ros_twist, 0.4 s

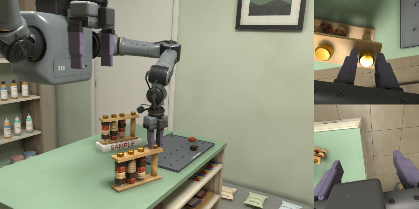R 511 -428 515, 0 0 -100, 0 -100 0, 94. L 421 100 150, 0 0 -100, 44 90 0, 33. Base. Camera 926 -977 563, -41 89 -20, 90 43 4

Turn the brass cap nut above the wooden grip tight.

right_twist: {linear: {x: 0.000, y: 0.000, z: 0.000}, angular: {x: 0.00, y: 0.00, z: 0.00}}
right_gripper: {position: 0.094}
left_twist: {linear: {x: -0.001, y: 0.000, z: -0.001}, angular: {x: 0.00, y: 0.00, z: 0.01}}
left_gripper: {position: 0.000}
cmd_vel: {linear: {x: 0.000, y: 0.000}, angular: {z: 0.000}}
